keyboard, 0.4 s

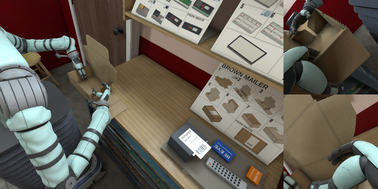R -196 610 618, -68 12 72, 71 -15 69, 51, tips 19 10 105, 18 73 105, 5 73 105. L -343 664 774, 2 100 -3, -70 4 71, 37, tips 13 -22 105, 18 -71 105, 4 -72 106. Base. Camera 1536, 5 72 69, 100 -7 0

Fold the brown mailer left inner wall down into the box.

R> z4 L> x7 thumb 0 -5 0
